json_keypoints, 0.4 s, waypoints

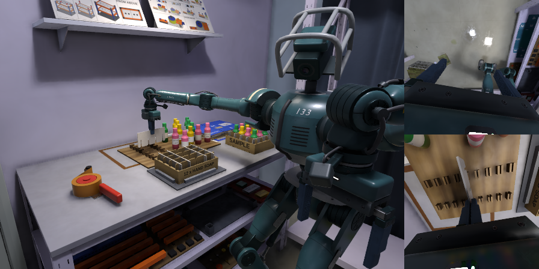R 425 -661 129, 1 -1 -100, -32 95 -1, 2. L 426 406 239, 0 0 -100, 0 -100 0, 110. Base. Camera 774 610 512, -44 -85 -29, -89 46 0
{"right": {"points": [423.8, -660.8, 248.8, 428.0, -671.7, 128.9, 421.1, -651.3, 128.7]}, "left": {"points": [426.0, 405.8, 359.3, 426.2, 340.9, 239.3, 426.0, 470.9, 239.3]}, "base": [0.0, 0.0, 0.000]}

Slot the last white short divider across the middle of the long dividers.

{"right": {"points": [399.8, -571.1, 293.4, 406.9, -578.1, 173.4, 392.7, -564.1, 173.4]}, "base": [0.0, 0.1, 0.000]}
